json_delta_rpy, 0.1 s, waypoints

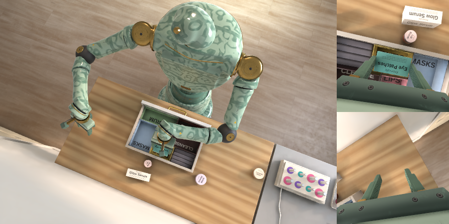R 561 -401 938, 33 -11 -94, -32 -95 0, 59. L 515 -6 871, 35 0 -94, -1 -100 0, 80. Base. Camera 609 74 2094, -23 -9 -97, -35 94 -1

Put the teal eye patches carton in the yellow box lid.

{"right": {"position": {"x": -0.3, "y": -0.5, "z": -0.4}, "rotation": {"roll": 0.1, "pitch": -0.2, "yaw": 0.3}}, "left": {"position": {"x": 1.4, "y": -0.5, "z": -34.5}, "grip": 0.71}, "base": {"forward": -0.1, "left": 0.3, "turn_left": 0.0}}
